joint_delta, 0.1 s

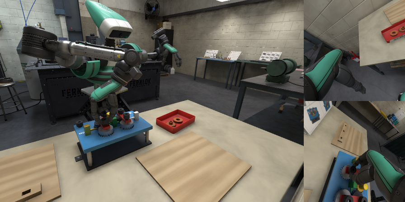R joints 133 58 -127 94 91 -116 153, 455 -416 138, 0 0 -100, -59 -81 0, 8, tips 14 31 124, 15 64 125, 7 45 62, -10 43 56, -22 41 51. L joints 91 77 -45 139 85 -97 57, 378 228 252, 1 0 -100, -100 0 -1, 96, tips 15 12 123, 21 -106 124, 4 -106 125, -13 -107 122, -28 -104 102. Torso joints 227. Base. Camera 822 -708 383, -49 79 -36, 84 54 3

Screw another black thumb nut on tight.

R508512499518475509454492t500499500i500501500m500500500r500500500l501499501 L500499500500500499501500 B500500500
